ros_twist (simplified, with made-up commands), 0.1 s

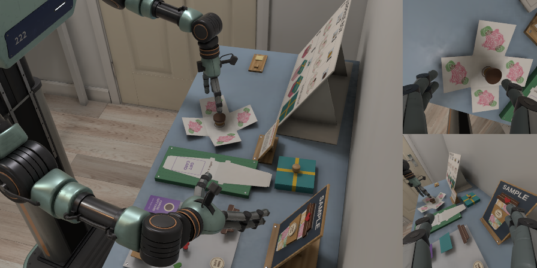R 621 -109 993, 20 88 -44, 95 -29 -13, 126, tips 0 -75 146, 12 74 147, -12 74 147. L 363 362 819, 12 -15 -98, 59 -79 19, 117, tips 0 68 146, 12 -66 147, -12 -66 147. Base. Camera 873 -691 1795, -34 63 -69, 91 42 -6

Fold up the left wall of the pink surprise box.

right_twist: {linear: {x: 0.000, y: 0.000, z: 0.000}, angular: {x: 0.00, y: 0.00, z: 0.00}}
right_gripper: {position: 0.126}
right_thumb: {thumb_x: 0.000, thumb_y: 0.000, thumb_z: 0.000}
right_index: {index_x: 0.000, index_y: 0.000, index_z: 0.000}
right_middle: {middle_x: 0.000, middle_y: 0.000, middle_z: 0.000}
left_twist: {linear: {x: 0.000, y: 0.000, z: 0.000}, angular: {x: 0.00, y: 0.00, z: 0.00}}
left_gripper: {position: 0.118}
left_thumb: {thumb_x: 0.000, thumb_y: 0.014, thumb_z: 0.001}
left_index: {index_x: 0.000, index_y: 0.000, index_z: 0.000}
left_middle: {middle_x: 0.000, middle_y: 0.000, middle_z: 0.000}
cmd_vel: {linear: {x: 0.000, y: 0.000}, angular: {z: 0.00}}
